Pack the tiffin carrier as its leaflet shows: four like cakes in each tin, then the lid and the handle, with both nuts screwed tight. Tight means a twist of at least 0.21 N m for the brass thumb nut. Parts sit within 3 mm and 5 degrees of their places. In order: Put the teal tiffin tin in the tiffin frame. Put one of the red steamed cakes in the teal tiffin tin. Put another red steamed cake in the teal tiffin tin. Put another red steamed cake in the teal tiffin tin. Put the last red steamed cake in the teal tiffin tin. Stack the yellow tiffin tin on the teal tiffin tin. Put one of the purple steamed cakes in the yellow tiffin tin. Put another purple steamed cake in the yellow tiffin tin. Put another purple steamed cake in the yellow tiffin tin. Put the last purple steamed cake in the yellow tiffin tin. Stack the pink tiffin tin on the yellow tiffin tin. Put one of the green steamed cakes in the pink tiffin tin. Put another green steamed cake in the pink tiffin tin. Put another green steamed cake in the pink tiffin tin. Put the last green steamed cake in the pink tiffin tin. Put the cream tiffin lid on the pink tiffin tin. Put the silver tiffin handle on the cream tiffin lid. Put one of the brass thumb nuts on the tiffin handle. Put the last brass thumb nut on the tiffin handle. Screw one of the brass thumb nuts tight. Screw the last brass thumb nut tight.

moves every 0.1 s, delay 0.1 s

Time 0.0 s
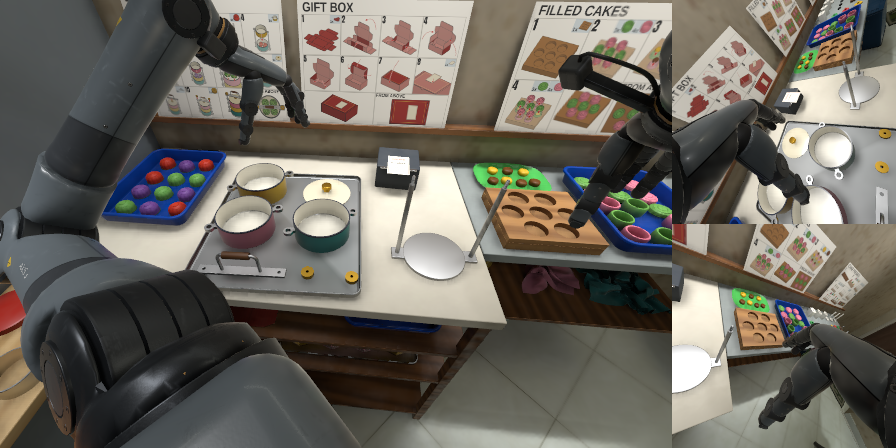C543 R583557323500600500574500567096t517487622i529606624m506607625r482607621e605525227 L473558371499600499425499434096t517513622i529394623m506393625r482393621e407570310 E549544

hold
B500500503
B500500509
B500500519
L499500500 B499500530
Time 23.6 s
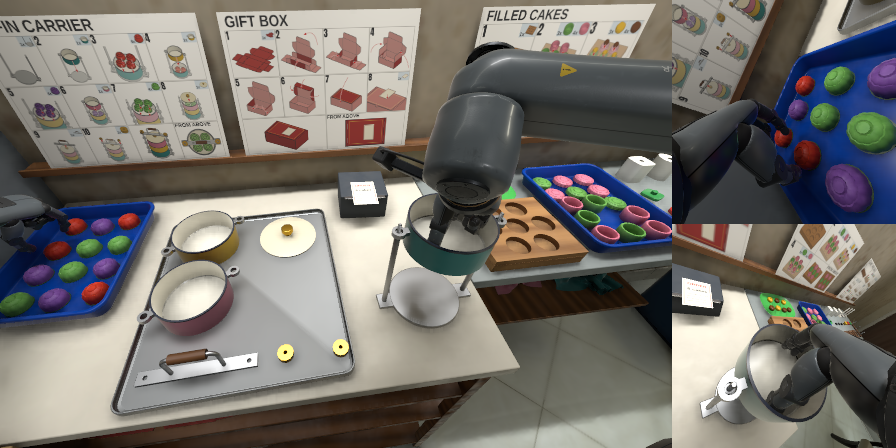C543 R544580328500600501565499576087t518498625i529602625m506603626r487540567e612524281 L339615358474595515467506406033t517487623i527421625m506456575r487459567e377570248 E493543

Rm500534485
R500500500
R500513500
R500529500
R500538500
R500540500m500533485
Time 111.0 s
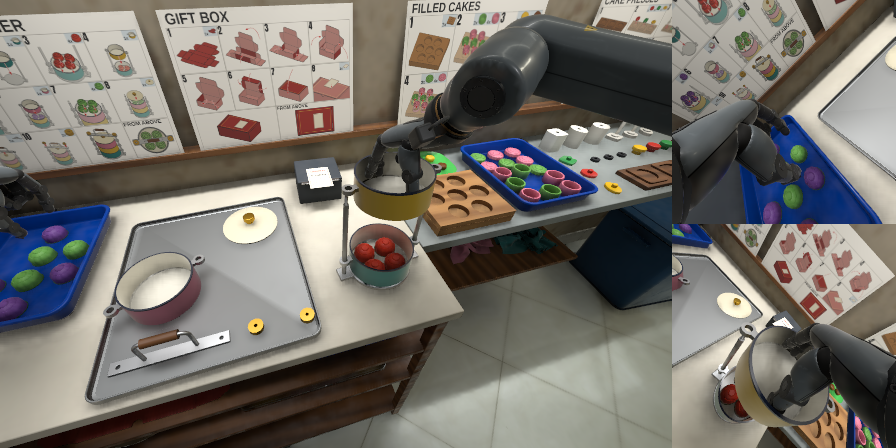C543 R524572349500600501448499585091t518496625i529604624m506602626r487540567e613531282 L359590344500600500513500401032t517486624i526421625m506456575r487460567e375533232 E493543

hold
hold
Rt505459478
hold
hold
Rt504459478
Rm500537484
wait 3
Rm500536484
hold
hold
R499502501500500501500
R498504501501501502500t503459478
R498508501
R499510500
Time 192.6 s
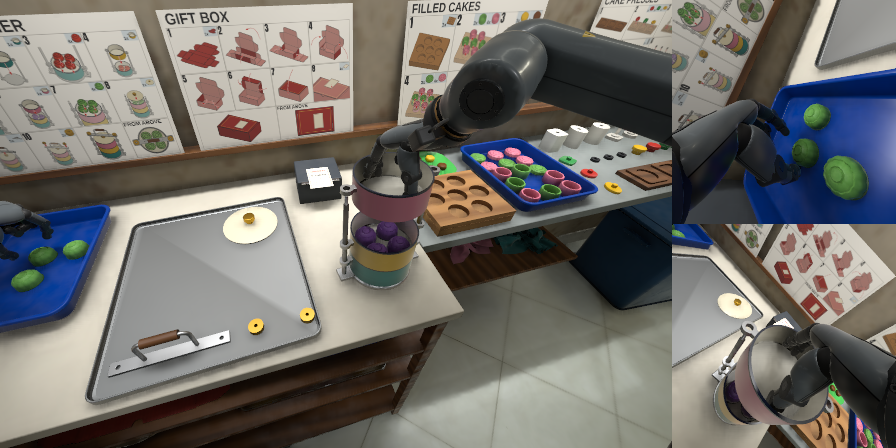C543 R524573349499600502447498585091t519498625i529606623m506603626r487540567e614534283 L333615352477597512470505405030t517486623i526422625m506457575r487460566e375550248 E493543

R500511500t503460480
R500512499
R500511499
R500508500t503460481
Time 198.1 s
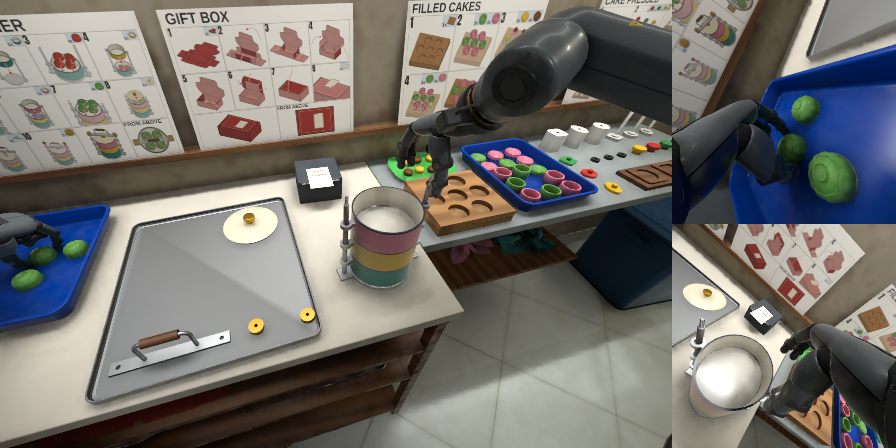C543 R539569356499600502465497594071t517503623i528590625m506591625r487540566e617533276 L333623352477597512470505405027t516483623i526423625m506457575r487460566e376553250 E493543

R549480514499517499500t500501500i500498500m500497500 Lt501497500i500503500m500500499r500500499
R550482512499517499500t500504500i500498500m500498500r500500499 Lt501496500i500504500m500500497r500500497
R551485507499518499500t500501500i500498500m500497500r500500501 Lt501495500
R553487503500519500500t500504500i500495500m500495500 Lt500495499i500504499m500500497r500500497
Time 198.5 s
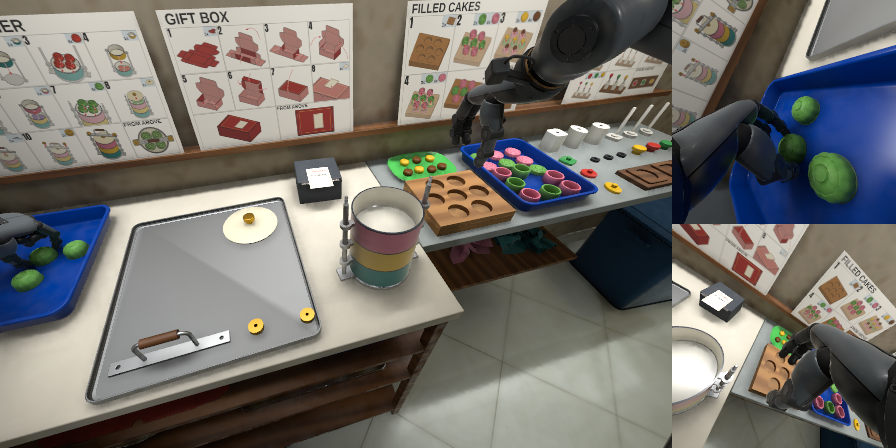C543 R560560363500600502489498599054t517511624i527582625m506582625r487540566e619530270 L333623352477597512470505405026t517483624i526424625m506457573r487460565e376553250 E493543

R554489499500519500500t500504500i500495500m500496500r500500501 Lt500495499i500505499m500500497r500500497
R554491496499518499500i500498500m500499500r500500499 L500497499
R554493494499518499500t500501500i500498500m500499500r500500499 L502482500500501500500m500499498r500499498
R551498492500518500500t500501500i500498500m500498500 L508467501500502500500
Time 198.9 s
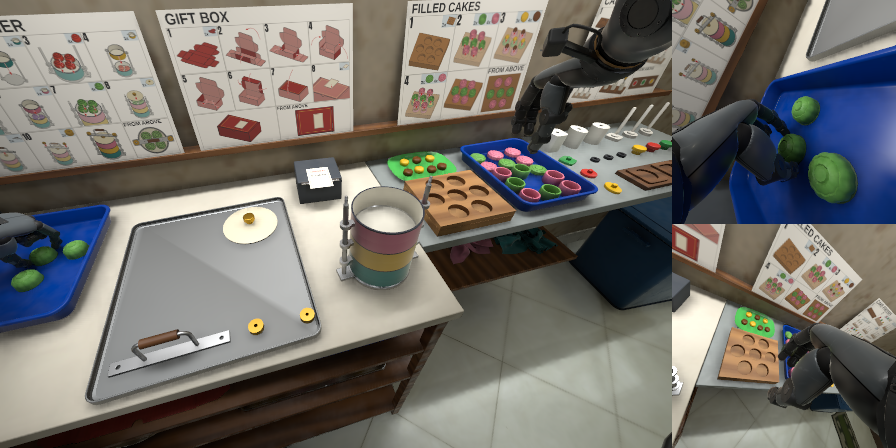C543 R584555363500600501518499598044t517516624i526577625m506577625r487540567e621528262 L333623352477597512470505405025t516482623i526425625m506457569r487460561e375553250 E493543

R540514493500514500500t500504500i500497500m500497500r500500498 L525466503500505500500
R526528495500508500500t500501500i500500499m500500499r500500501 L542474505500509500500
R512522498i500501500m500501500r500500501 L549479507500512500500
R504508500500501499500 L550480508500512500500e500487495
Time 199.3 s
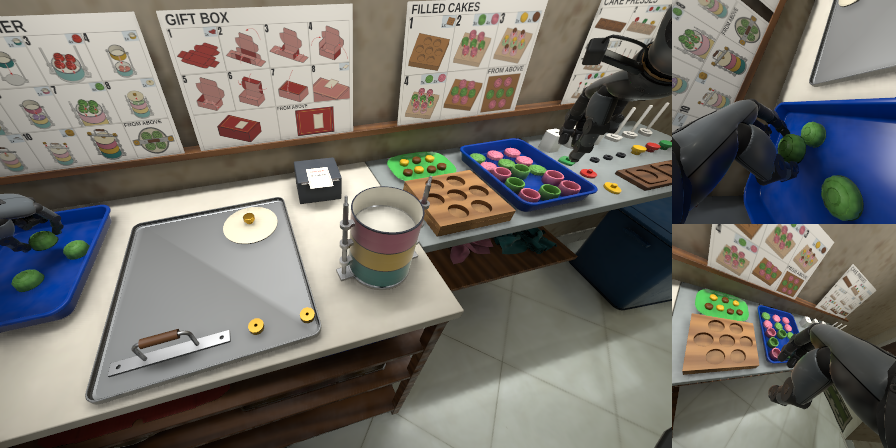C543 R601560361499600500538500593039t517518624i526575625m506575624r487540566e622526254 L343610354478597514463505407024t516481623i526425625m506456568r487459560e374547246 E493543

L549480507500512500500e501487498
L548480506500512499500
L550480506500512499500
L550479507500511500500
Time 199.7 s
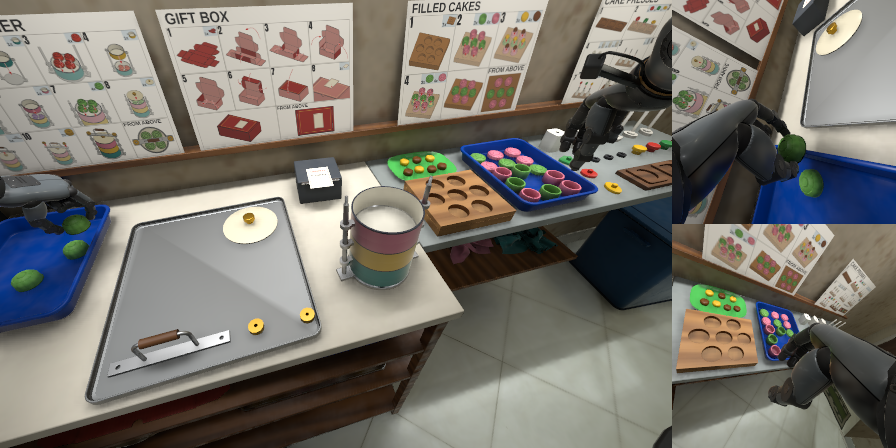C543 R602562360500600500538500592042t517518624i526576625m506576625r487540567e622526253 L365602357481597518446505416024t516481623i526426625m506456568r487459560e375542244 E493543

L549480507499511500500
L549480508500512499500
L549481507500512499500
L549480507500512500500
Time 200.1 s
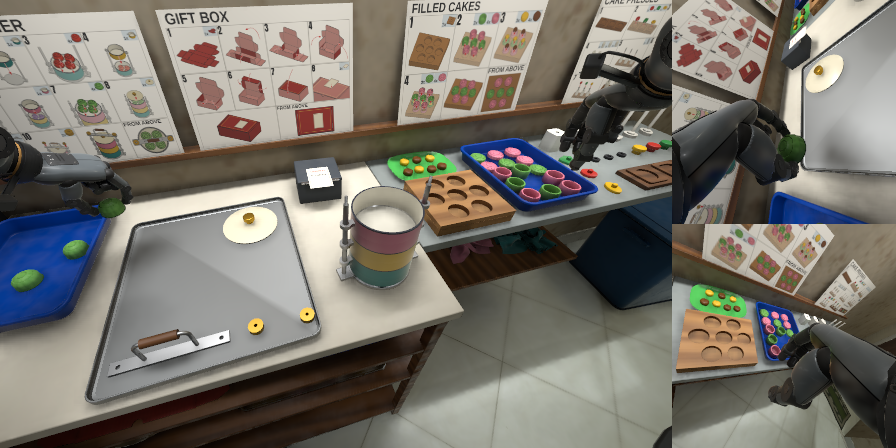C543 R602562360500600500538499592042t517518624i526576625m506576625r487540567e622526253 L387593361484597520432505426024t516481623i526426625m506456568r487459560e375541246 E493543

L550480506500512500500
R500500500 L546481506500510500500e506497518
L528488504500506500500
hold
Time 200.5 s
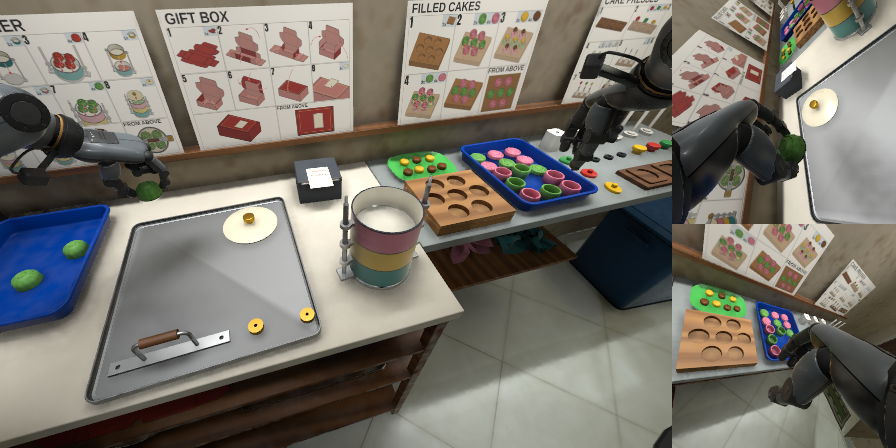C543 R602562360500600500538499592042t517518624i526576625m506576625r487540567e622526253 L408584364488597523421504439024t516481623i526426625m506456568r487459560e377541253 E493543

hold
L498501499500500499500
hold
hold
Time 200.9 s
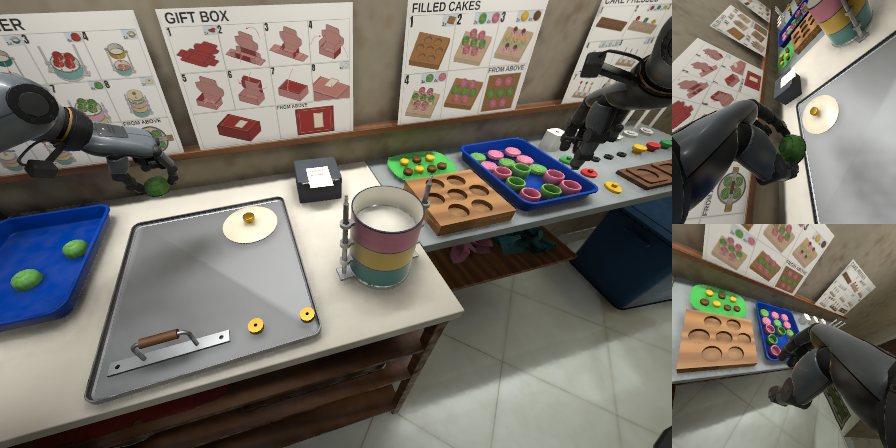C543 R602562360500600500538499592042t517518624i526576625m506576625r487540567e622526254 L411583364489597523420505441024t516481623i526426625m506456568r487459560e378540254 E493543

L522492503500505500500
L543485504500510500500
L553483504500512500500
L553485502500512500500
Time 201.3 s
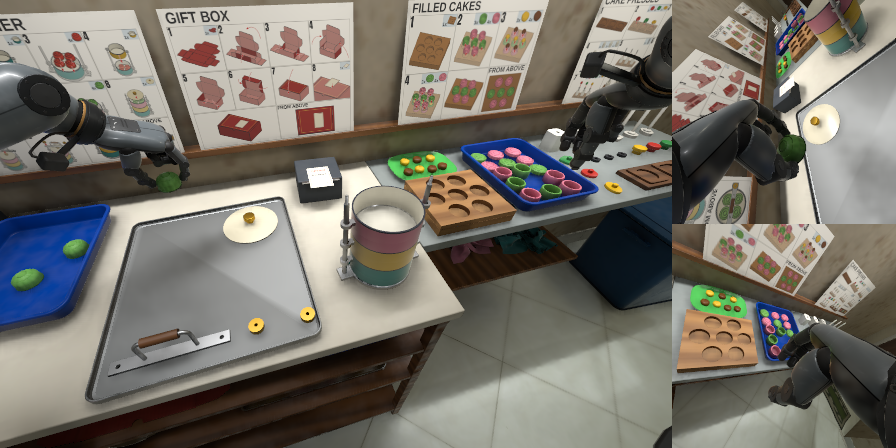C543 R602562360500600500538499592042t517518624i526576625m506576625r487540567e622526254 L420580365491597524416505447024t516481623i526426625m506456568r487459560e379541258 E493543

L553487500500512500500
L552489499500512500500e514498525
L552491498500513500500e515496523
R500500500 L553493496500513499500
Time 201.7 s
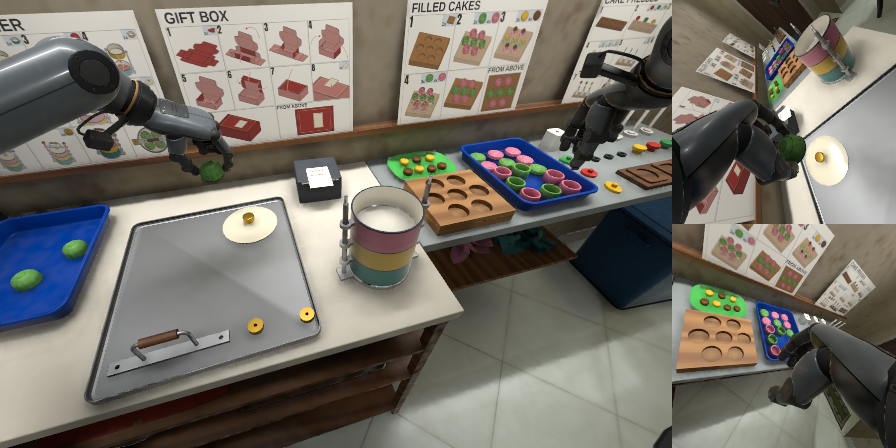C543 R602562360500600500538499592042t517518624i526576625m506576625r487540567e622526253 L443574366495597525407505463024t516481623i526426625m506456568r487459560e384542268 E493543

L554495495500512499500
L553494495500512500500
L553494495500513500500
L552494495500512499500
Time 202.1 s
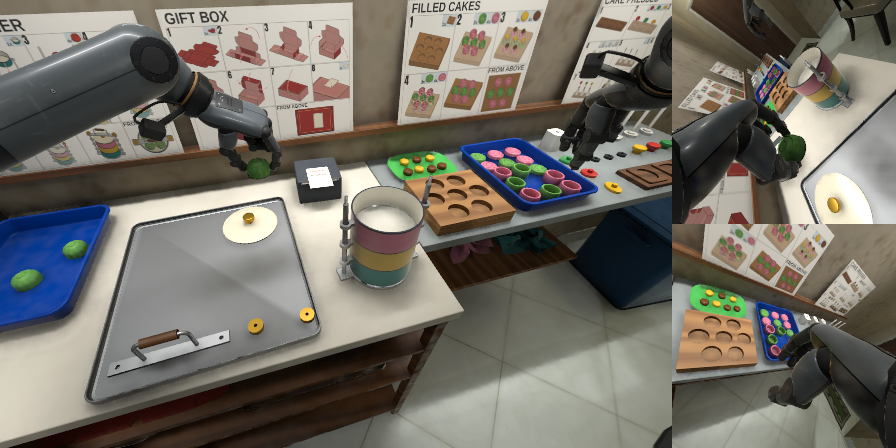C543 R602562361500600500538499592042t517518624i526576625m506576625r487540567e622526253 L466572364500597525402505481024t516481623i526426625m506456568r487459560e392542279 E493543

L553494495500512499500e527497523
L554495495500513500500
L553495496501512500500
L553495495500512500500
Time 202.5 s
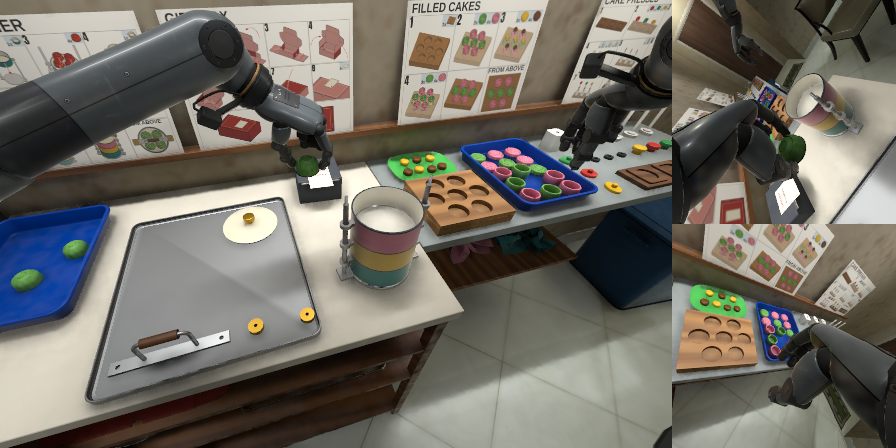C543 R602562361500600500538499592042t517518624i526576625m506576625r487540567e622526254 L490569363505597524400505500024t516481623i526426625m506456568r487459560e405541290 E493543

L552494495500512500500
L552496495500512499500e541496517
L551503496501513499500e542497514
L547513496501512500500
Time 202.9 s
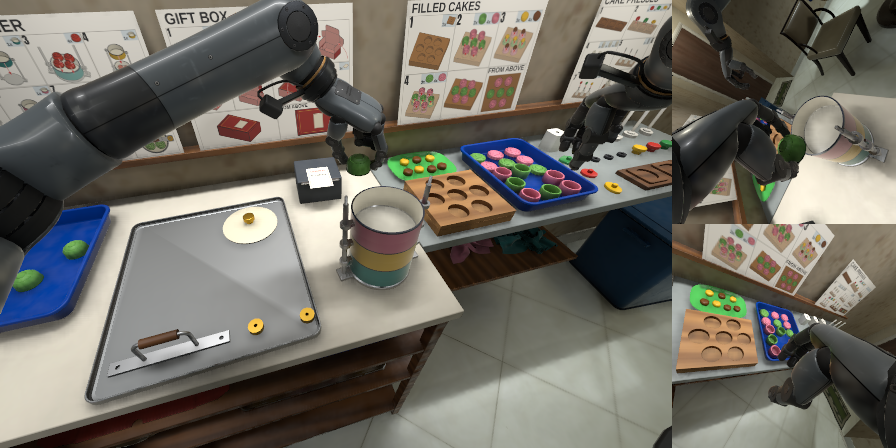C543 R602562361500600500538499592042t517518624i526576625m506576625r487540567e622526253 L513568361510597523402505519024t516481623i526426625m506456568r487459560e422541299 E493543

L531529497500507500500
L514538499
L503528500
L499512499
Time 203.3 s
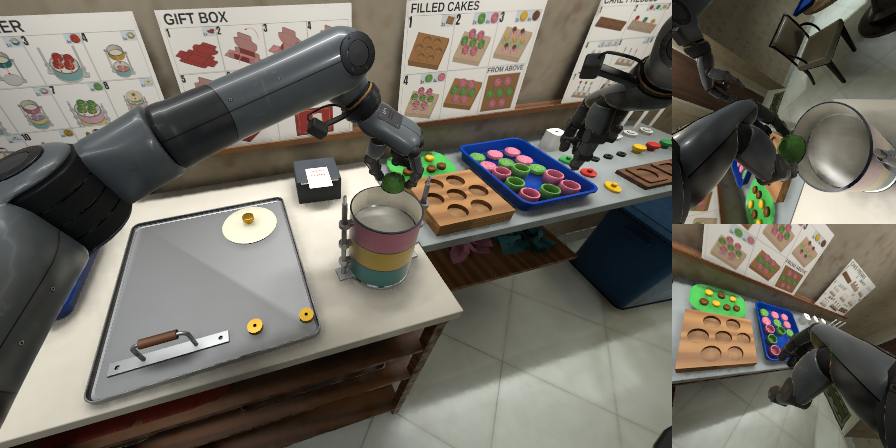C543 R602562361500600500538500592042t517518624i526576625m506576625r487540567e621526253 L527580360512597521405505530024t516481623i526426625m506456568r487459560e433547302 E493543

L499502499
hold
L501500500
hold
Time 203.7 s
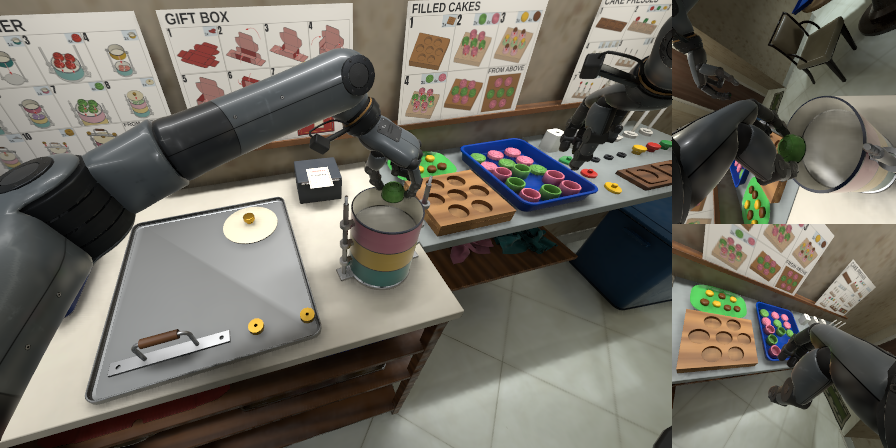C543 R602562361500600500538499592042t517518624i526576625m506576625r487540567e622526254 L528582360512597522405505530024t516481623i526426625m506456568r487459560e433547303 E493543

L499502500
L499511499
L500521499501500499500
L501524500e496510499
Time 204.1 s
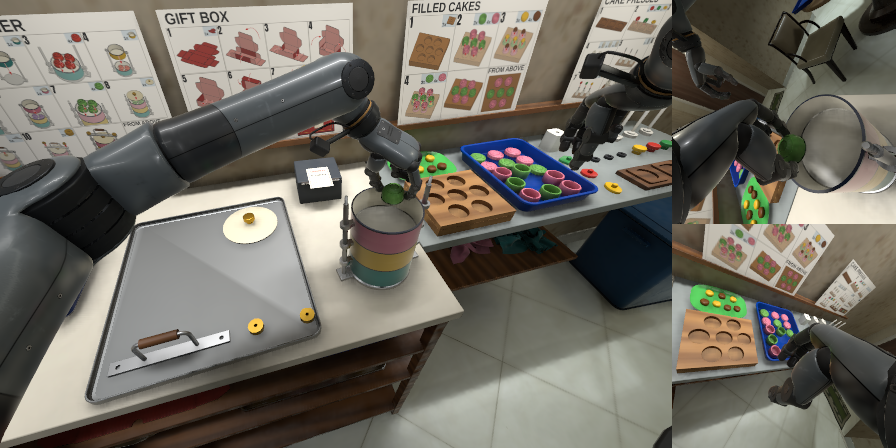C543 R602562361500600500538499592042t517518624i526576625m506576625r487540567e622526254 L528584360512597522405505530024t516481623i526426625m506456568r487459560e433548303 E493543

L500522500e499508500
L500516500e500507500
L500511499e500506500
L500504500e500502500
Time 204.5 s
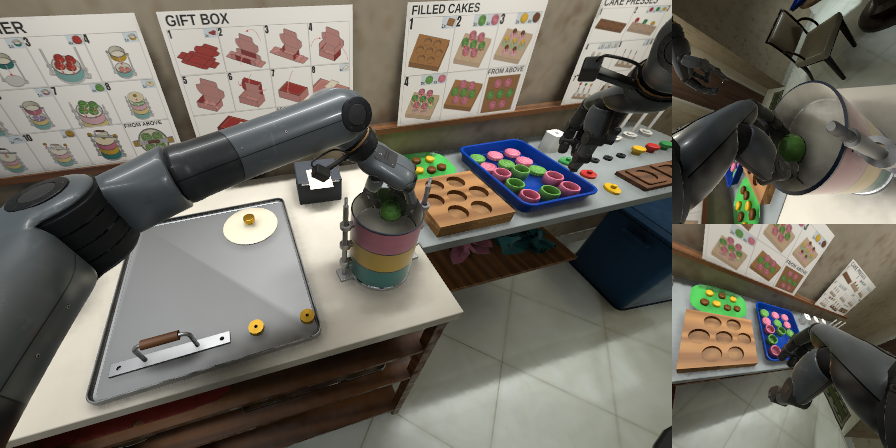C543 R602563360500600500538500592042t517518624i526576625m506576625r487540567e622526253 L528594360513597523405506530024t516481623i526426625m506456568r487459560e432553302 E493543

Le500499500
hold
hold
Lt500497500i500503500
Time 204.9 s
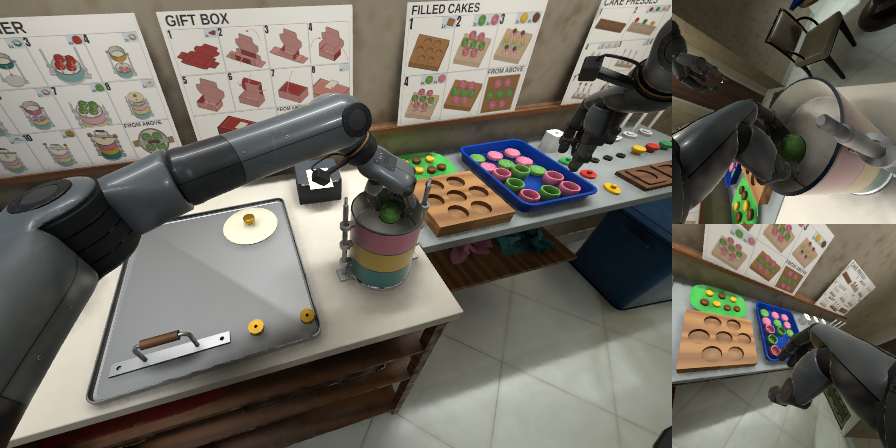C543 R602563361500600500538500592042t517518624i526576625m506576625r487540567e622526253 L528595360513596523405506530024t516481623i526426625m506456568r487459560e432554302 E493543

Lt500499500i500501500
Lt500501500i500499500
Lt500501500i500499500
Lt500502500i500498500
Lt500503500i500497500
hold
Li500499500m500500501r500500501
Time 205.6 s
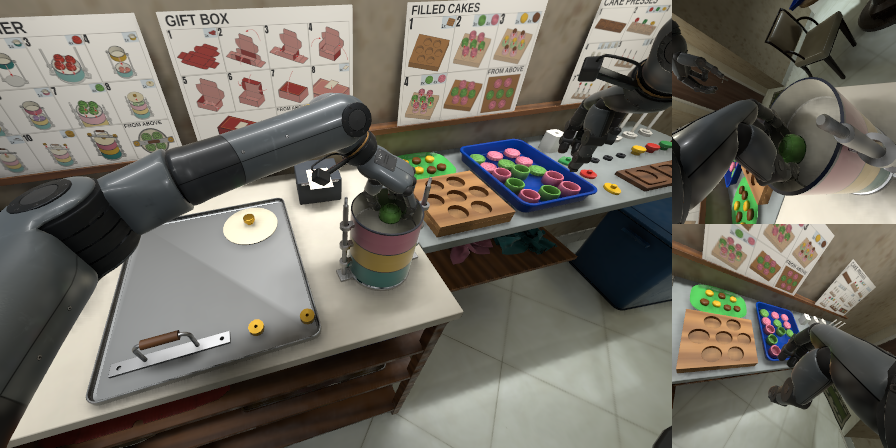C543 R602563361500600500538500592042t517518624i526576625m506576625r487540567e622526253 L528595360513596523405506530029t516484623i526422625m506456568r487459560e432554302 E493543

Lt501501500m500500504r500501504
Lt501501500i500499500m500501505r500501505
hold
Lm500500503
hold
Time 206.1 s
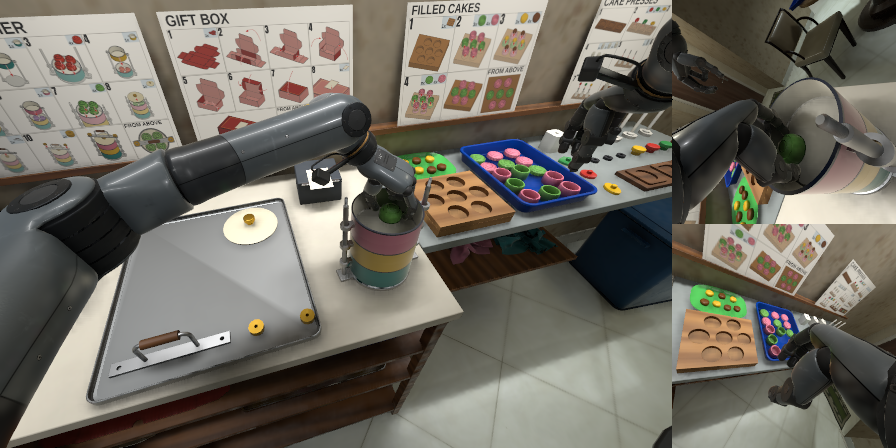C543 R602563361500600500538500592042t517518624i526576625m506576625r487540567e622526253 L528595360513596523405506530030t517485623i526422625m506457573r487460565e432554302 E493543

hold
L500487500m500499501
L500467500
L500452499
L500448498r500500501e506474501
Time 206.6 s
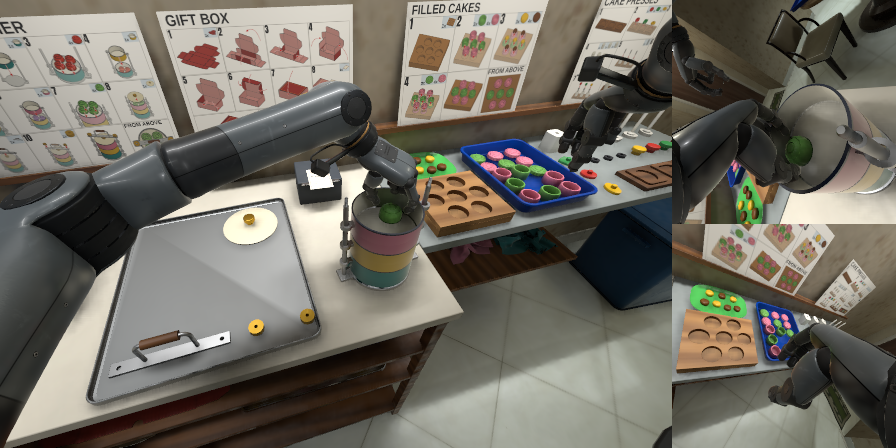C543 R602563360500600500538500592042t517518624i526576625m506576625r487540567e622526253 L528588360513596523405506530030t517485623i526422625m506456575r487460565e432551302 E493543

L493451499499499500500e500475498
L483457500499496500500e492479497
L469471501498491500500e476487493
L456489500496487500500e464495490
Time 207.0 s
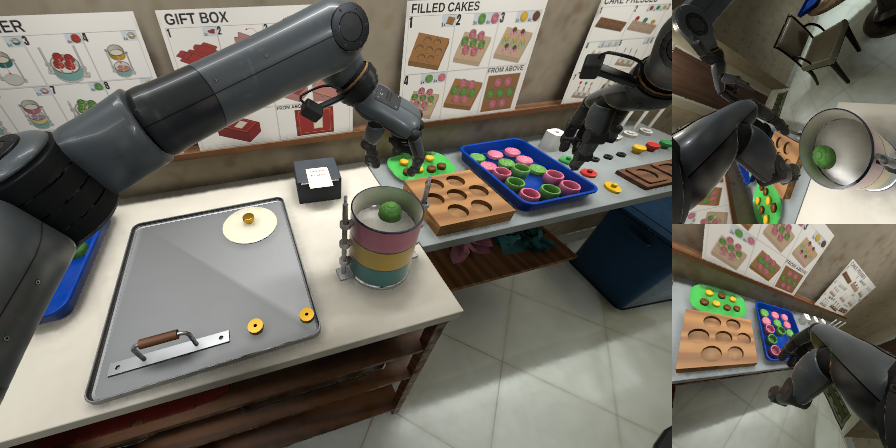C543 R602562361500600500538500592042t517518624i526576625m506576625r487540567e621526254 L524567360513597523404506527030t517485623i526422625m506456575r487460566e431540302 E493543

L449500500495484500500e457499485
L447505500495484500500e457501482
L447506500496484500500e459502480
L448506500496484500500e462502478
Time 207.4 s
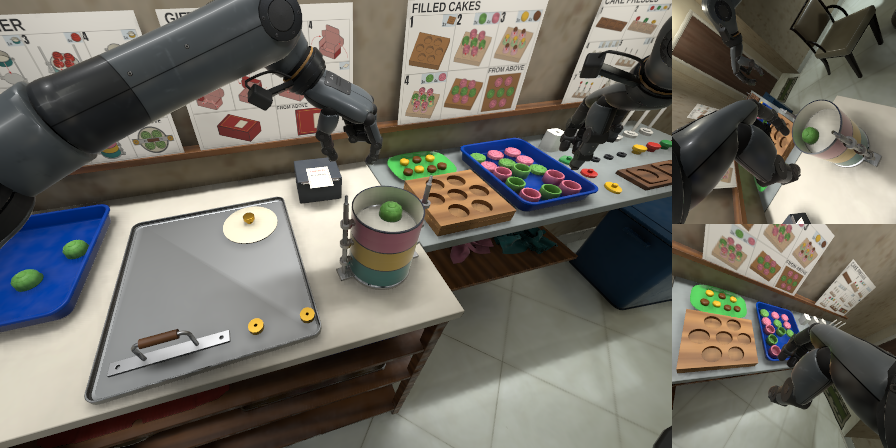C543 R602562361500600500538500592042t517518624i526576625m506576625r487540567e622526253 L504565359508598519400507505030t517485623i526422625m506456575r487460566e413539295 E493543

L448506500496484500500e466501477
L448506500495484500500e469498475
L448506500495484501500
L448505501496484501500
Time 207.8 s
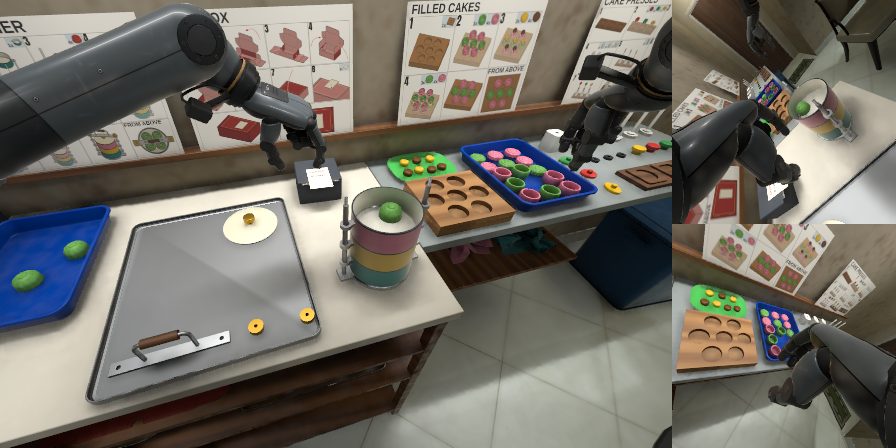C543 R602562361500600500538500592042t517518624i526576625m506576625r487540567e622526254 L480568359504599514402507480030t517485623i526422625m506456575r487460566e397540284 E493543

L448505501496484500500
L448506500496484500500
L447507500495484500500e483496475
L448509501495484500500e485496475
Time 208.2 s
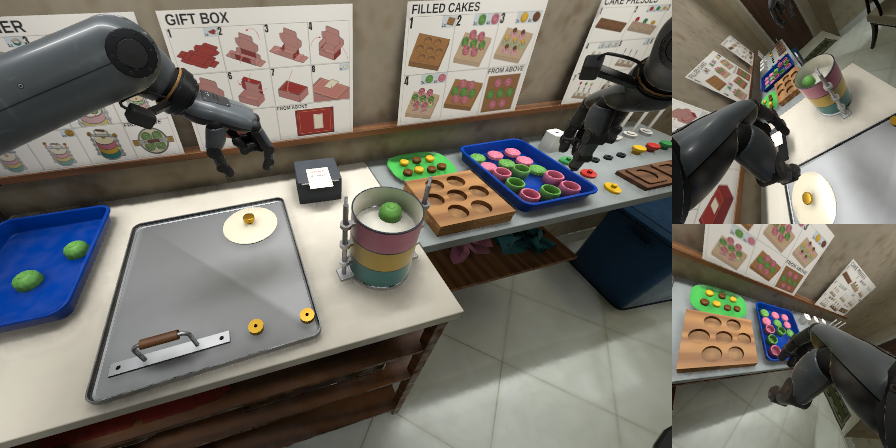C543 R602562361500600500538500592042t517518624i526576625m506576625r487540567e622526253 L457570359501600509410505456030t517485623i526422625m506456575r487460566e387540272 E493543

L448511501496484500500e487497477
L449514500497485499500e488499477
L449515500497485498500e489500477
L449517500497485498500
